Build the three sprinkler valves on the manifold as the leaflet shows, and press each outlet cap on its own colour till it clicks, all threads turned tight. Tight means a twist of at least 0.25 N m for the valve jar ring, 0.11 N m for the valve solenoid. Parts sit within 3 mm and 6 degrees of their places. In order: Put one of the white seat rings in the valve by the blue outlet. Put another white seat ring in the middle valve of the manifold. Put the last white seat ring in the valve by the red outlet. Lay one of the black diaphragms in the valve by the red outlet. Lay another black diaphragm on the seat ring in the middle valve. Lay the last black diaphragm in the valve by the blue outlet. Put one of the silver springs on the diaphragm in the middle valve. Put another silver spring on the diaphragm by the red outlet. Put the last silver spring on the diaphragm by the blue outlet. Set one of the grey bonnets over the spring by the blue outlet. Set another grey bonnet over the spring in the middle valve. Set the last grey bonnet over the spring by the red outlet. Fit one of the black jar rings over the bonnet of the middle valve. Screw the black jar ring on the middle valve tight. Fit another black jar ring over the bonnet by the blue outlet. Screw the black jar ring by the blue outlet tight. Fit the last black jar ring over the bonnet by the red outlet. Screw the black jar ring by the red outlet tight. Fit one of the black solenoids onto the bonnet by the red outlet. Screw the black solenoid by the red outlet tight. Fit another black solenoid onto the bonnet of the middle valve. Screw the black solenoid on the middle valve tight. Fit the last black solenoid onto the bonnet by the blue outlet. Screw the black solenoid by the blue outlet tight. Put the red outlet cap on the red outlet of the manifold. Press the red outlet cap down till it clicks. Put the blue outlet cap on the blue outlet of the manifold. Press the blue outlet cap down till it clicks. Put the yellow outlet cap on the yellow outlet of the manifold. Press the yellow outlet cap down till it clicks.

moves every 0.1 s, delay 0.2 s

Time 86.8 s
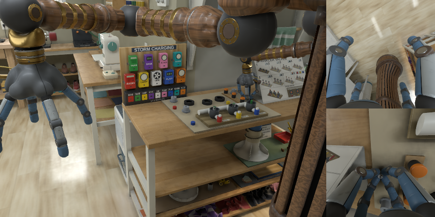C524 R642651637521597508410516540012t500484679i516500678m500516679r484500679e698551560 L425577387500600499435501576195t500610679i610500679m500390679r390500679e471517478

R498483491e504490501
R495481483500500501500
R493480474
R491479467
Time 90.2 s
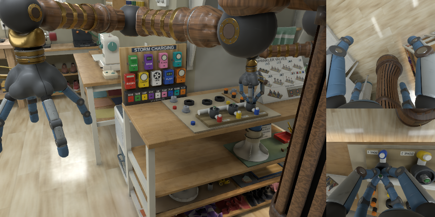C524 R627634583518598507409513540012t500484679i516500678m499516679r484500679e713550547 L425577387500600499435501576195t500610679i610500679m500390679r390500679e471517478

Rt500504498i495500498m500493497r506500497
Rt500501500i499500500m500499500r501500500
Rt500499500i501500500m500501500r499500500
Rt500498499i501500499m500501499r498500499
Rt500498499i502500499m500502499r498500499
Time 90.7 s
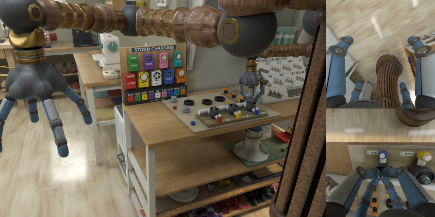C524 R627634583517598507409513540013t500484679i517500679m500516680r483500679e714550547 L425577387500600499435501576195t500610679i610500679m500390679r390500679e471517478

Rt500497500i503500500m500503500r497500500
Rt500495500i506500500m500506500r495500500
Ri504500501r497500500
Ri502500501m500503500r498500500
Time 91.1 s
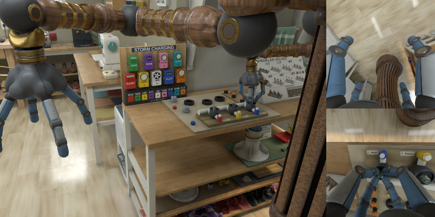C524 R627634583517598507409513540018t500481679i519500678m500519679r480500678e714550547 L425577387500600499435501576195t500610679i610500679m500390679r390500679e471517478

hold
R500499499i501500501
hold
R500496499
R500490499i502500501
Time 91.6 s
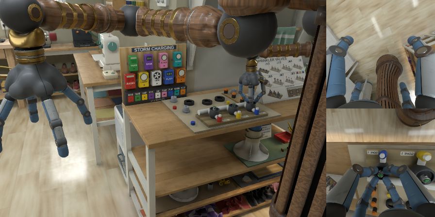C524 R627633583517598507409513540026t500477679i522500679m500522679r478500678e714550547 L425577387500600499435501576195t500610679i610500679m500390679r390500679e471517478

R500486504500500501500t500494500i507500500m500506500r494500500
R500484512t500490500i510500500m500511500r489500500
R500487525499500502500
R499494540499500502500
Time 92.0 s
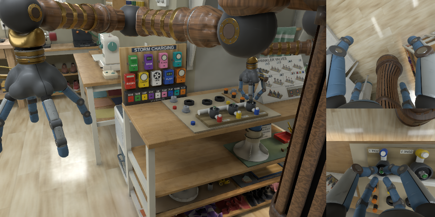C524 R627629585517598507409513540032t500474679i526500679m500525679r475500678e714548547 L425577387500600499435501576195t500610679i610500679m500390679r390500679e471517478

R499500548499500502500
R499504550499500503500e485496516
R500506549500499503500
R500506548501500502500
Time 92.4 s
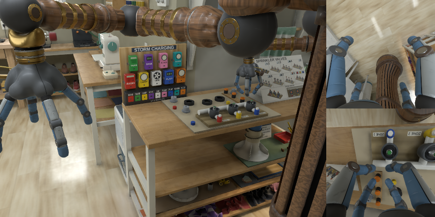C524 R627628603514599504409511540047t500467679i533500679m500533679r467500679e710546552 L425577387500600499435501576195t500610679i610500679m500390679r390500679e471517478

R499507548500500503500
R499507549500500503500
R500508548501500502500e474501519
R499509548501500502500e472500519
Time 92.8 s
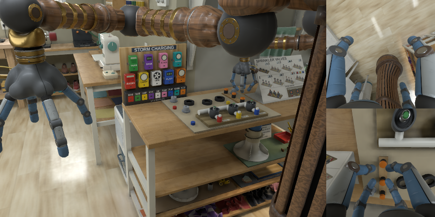C524 R626631626509600502408508540047t500467679i533500679m500534679r467500679e702546559 L425577387500600499435501576195t500610679i610500679m500390679r390500679e471517478

R499509548501500503500e469502519
R499510548501500503500e465503519
R500509544501500502500
R500507536501500502500
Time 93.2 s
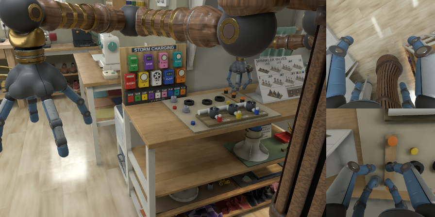C524 R625635648505600501408504540047t500467679i533500679m500534679r467500679e690546567 L425577387500600499435501576195t500610679i610500679m500390679r390500679e471517478

R500505526501500502500
R500504517501500502500
R500502510
R500500505501500501500
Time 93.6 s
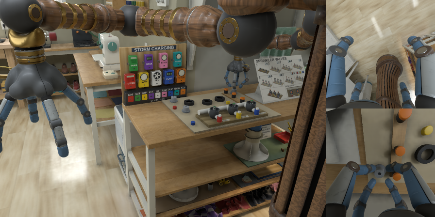C524 R625639662502600500408502540047t500467679i533500679m500534679r467500679e677547573 L425577387500600499435501576195t500610679i610500679m500390679r390500679e471517478

hold
hold
hold
R500499499
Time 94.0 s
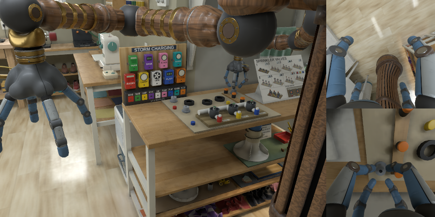C524 R625640665500600500408500540047t500467679i533500679m500534679r467500679e674548574 L425577387500600499435501576195t500610679i610500679m500390679r390500679e471517478

hold
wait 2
R500504499
R500510499
R499515498
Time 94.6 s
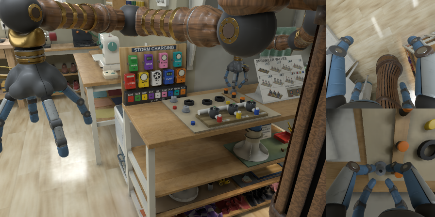C524 R625640665500600500408500540047t500467679i533500679m500534679r467500679e674548574 L425577387500600499435501576195t500610679i610500679m500390679r390500679e471517478

R499516498t500503500i497500500m500497500r502500500
R500512498t500505500i495500500m500495500r504500500
R501505499i495500500r504500500
R501501499t500505500i494500500m500495500r504500500
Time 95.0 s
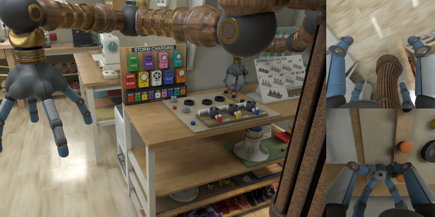C524 R625646665500600500408500540046t500467679i532500679m500533679r467500679e671551574 L425577387500600499435501576195t500610679i610500679m500390679r390500679e471517478

Rt500505500i494500500m500495500r504500500
Rt500505500i494500500m500495500r504500500
Rt500499500i499500499m500494500r505500500
Rt500501499i497500498m501497498r501500499
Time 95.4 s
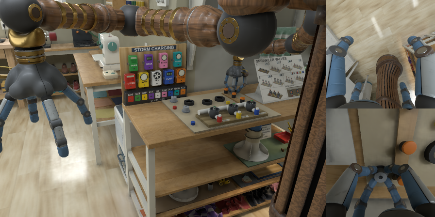C524 R625648666500600500408500540034t500474679i526500679m500527679r472500679e670552574 L425577387500600499435501576195t500610679i610500679m500390679r390500679e471517478

Rt500506497i491500496m501492496r506500497
Rt500510496i487500494m500490494r509500495
R500495498
R500491498m500489495r510500496e497494505
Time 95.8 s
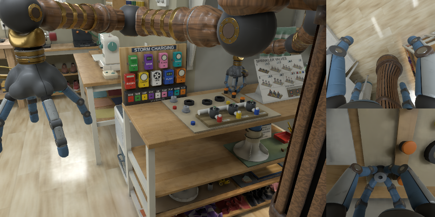C524 R625648666500600500408500540032t500474679i525500679m500526679r473500679e670552574 L425577387500600499435501576195t500610679i610500679m500390679r390500679e471517478

R500485497t500507497
R500480493i489499495
R500477484
R501476474
